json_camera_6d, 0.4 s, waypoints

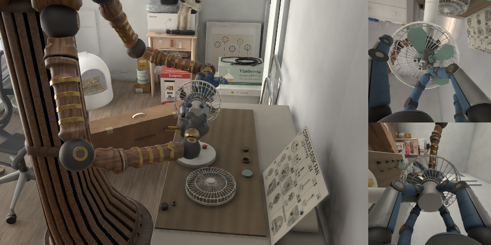R 49 -47 1682, 10 -51 85, 70 -57 -42, 50, tips 0 -33 178, 35 1 178, 0 36 177, -34 1 177. L 88 -126 1782, -13 51 -85, 58 73 35, 6, tips 0 13 176, 121 0 174, 0 -12 175, -121 0 174. Base. Camera 1886, 0 -86 -52
{"right": {"position": [0.049, -0.047, 1.682], "rotation": [-0.705, -0.642, -0.302, 0.702, -0.572, -0.424], "gripper": 0.050, "thumb": [0.000, -0.033, 0.178], "index": [0.035, 0.001, 0.178], "middle": [0.000, 0.036, 0.177], "ring": [-0.034, 0.001, 0.177]}, "left": {"position": [0.088, -0.126, 1.782], "rotation": [-0.801, 0.453, 0.391, 0.584, 0.733, 0.348], "gripper": 0.006, "thumb": [0.000, 0.013, 0.176], "index": [0.121, 0.000, 0.174], "middle": [0.000, -0.012, 0.175], "ring": [-0.121, 0.000, 0.174]}, "base": [0.000, 0.000, 0.000]}

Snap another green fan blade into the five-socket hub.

{"right": {"position": [0.049, -0.047, 1.682], "rotation": [-0.707, -0.638, -0.306, 0.700, -0.568, -0.433], "gripper": 0.036, "thumb": [0.000, 0.000, 0.158], "index": [-0.012, 0.000, 0.147], "middle": [0.001, -0.009, 0.148], "ring": [0.011, 0.001, 0.147]}, "left": {"position": [0.086, -0.122, 1.775], "rotation": [-0.787, 0.498, 0.364, 0.610, 0.717, 0.337], "gripper": 0.000, "thumb": [0.000, -0.013, 0.157], "index": [0.117, 0.000, 0.176], "middle": [0.000, 0.025, 0.144], "ring": [-0.117, 0.000, 0.177]}, "base": [0.000, 0.000, 0.001]}
